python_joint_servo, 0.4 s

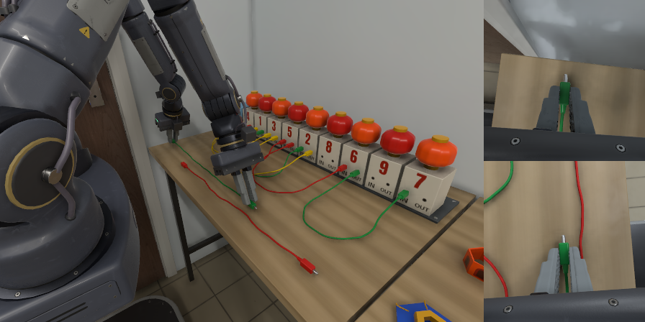R joints -43 60 -26 104 -27 42 138, 417 -119 32, 0 -42 -91, -100 -1 0, 11. L joints -7 45 -26 111 -58 31 133, 417 372 28, -1 42 -91, 100 3 0, 11. Torso joints 494. Base. Camera 143 -515 379, 49 74 -46, 82 -57 -5
right.servo_j([-0.744, 1.052, -0.449, 1.823, -0.473, 0.739, 2.417])
right.gripper.move(0.011)
left.servo_j([-0.114, 0.782, -0.461, 1.942, -1.018, 0.538, 2.314])
left.gripper.move(0.011)
torso.move(0.494)
base.move(0.000, 0.000, 0.000)

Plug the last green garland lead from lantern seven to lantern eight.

right.servo_j([-0.761, 0.867, -0.474, 1.876, -0.563, 0.824, 2.222])
right.gripper.move(0.000)
left.servo_j([-0.241, 0.591, -0.392, 2.023, -0.993, 0.646, 2.177])
left.gripper.move(0.000)
